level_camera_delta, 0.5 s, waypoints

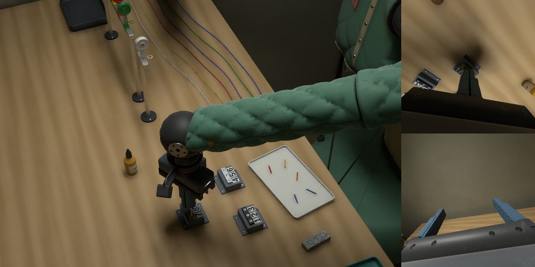R -244 735 1249, -83 7 -55, -54 14 83, 110. L -67 1062 833, 0 100 1, -76 -1 65, 2. Camera 1114, -3 72 70, 100 4 0

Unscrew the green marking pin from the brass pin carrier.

R500500500500500500500 L500500499500369499498
